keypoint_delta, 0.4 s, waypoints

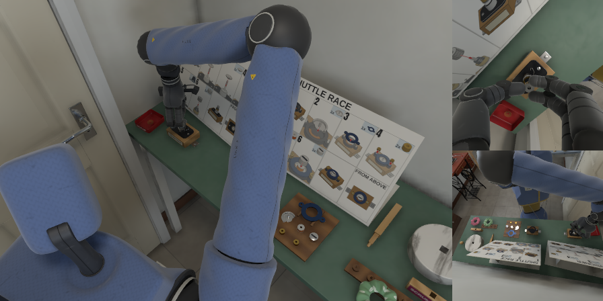R -218 855 884, 0 100 1, -10 1 -99, 5, tips 0 -15 158, 15 11 160, -15 12 160. Base. Camera 930, -5 76 65, 100 6 0

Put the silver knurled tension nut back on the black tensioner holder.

R503500499513500488486500513t500502499i500498499m500497499 B500500500
